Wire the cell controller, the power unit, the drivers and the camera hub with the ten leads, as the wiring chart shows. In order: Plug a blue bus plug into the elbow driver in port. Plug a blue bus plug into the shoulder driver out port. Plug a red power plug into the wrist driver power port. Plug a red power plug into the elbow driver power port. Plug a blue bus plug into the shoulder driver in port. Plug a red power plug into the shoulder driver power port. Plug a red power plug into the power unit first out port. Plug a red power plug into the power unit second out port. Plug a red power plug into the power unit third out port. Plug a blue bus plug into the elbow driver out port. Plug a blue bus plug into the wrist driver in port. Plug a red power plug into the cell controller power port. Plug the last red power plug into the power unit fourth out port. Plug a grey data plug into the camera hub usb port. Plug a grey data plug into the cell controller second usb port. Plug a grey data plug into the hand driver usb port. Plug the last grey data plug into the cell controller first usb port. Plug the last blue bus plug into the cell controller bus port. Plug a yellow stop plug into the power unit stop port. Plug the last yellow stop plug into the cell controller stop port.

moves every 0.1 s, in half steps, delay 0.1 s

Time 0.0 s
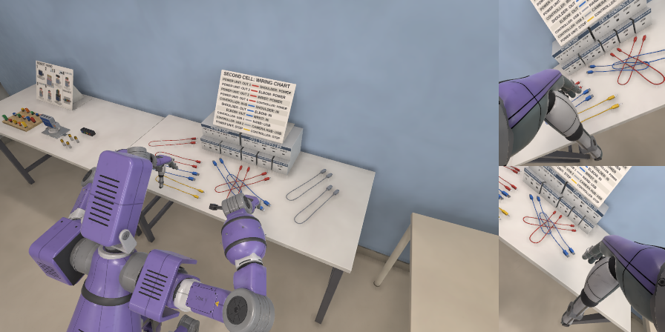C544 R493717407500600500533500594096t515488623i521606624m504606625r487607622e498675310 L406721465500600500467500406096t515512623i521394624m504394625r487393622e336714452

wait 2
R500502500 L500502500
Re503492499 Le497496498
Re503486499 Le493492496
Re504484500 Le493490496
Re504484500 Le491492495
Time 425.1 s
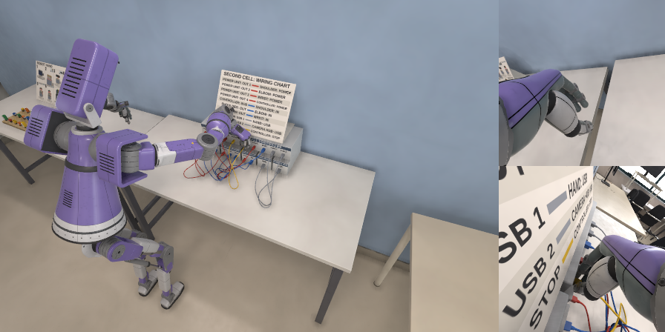C544 R487748549505600508587499450004t514534624i525554627m506553625r490542556e448696484 L318731589509600504523502403025t515473625i523433626m506433625r490460566e249692537

R494498522
hold
hold
R497500510
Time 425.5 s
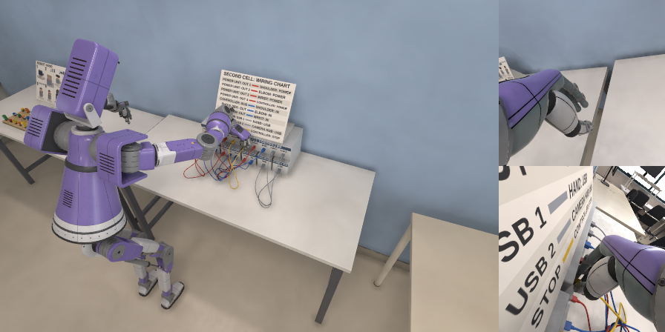C544 R487748549505600507587499450004t515535624i525555627m506553625r490542556e448696484 L318731589509600504524502403025t515473625i523433626m506433625r490460566e249692537

R499500497
R499502495
R495502492
R495500492
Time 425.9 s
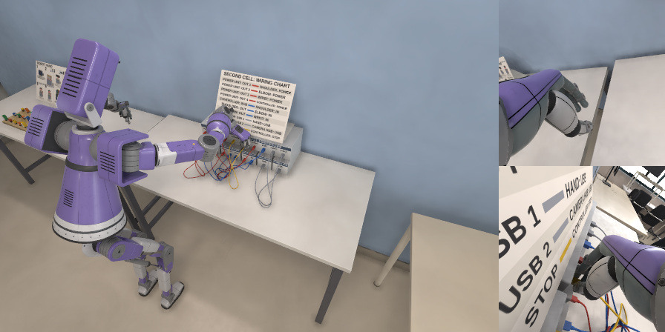C544 R487748548506599509587500452004t516534624i525554627m506552625r490542556e450696481 L318731590509600504524502403025t515473625i523433626m506433625r490460566e249692537

Rt503534484i493477490m498483490r500501499
hold
hold
R503500507
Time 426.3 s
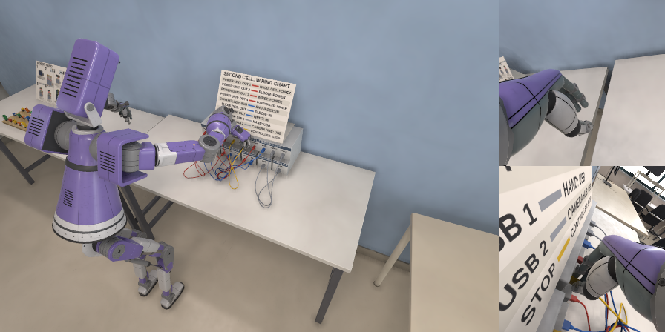C544 R487748548506599510588500452004t517534624i526554627m507551625r490543555e450696481 L318731590509600504524502403025t515473625i523433626m506433625r490460566e249692537

R507500516
R505500515
hold
R504500512
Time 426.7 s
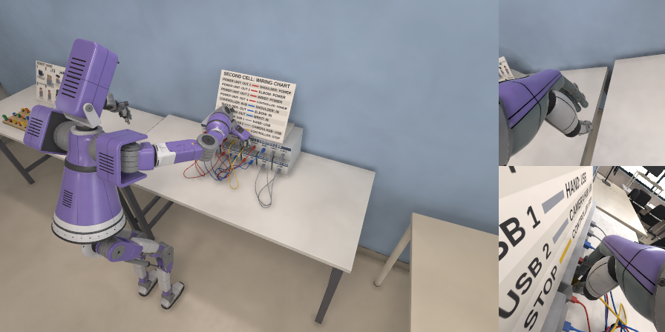C544 R487748548505600508587500451003t516533624i525553627m507551625r490543555e449696483 L318731589509600504523502403025t515473625i523433626m506433625r490460566e249692537

hold
R501502503500500500500
hold
hold
hold
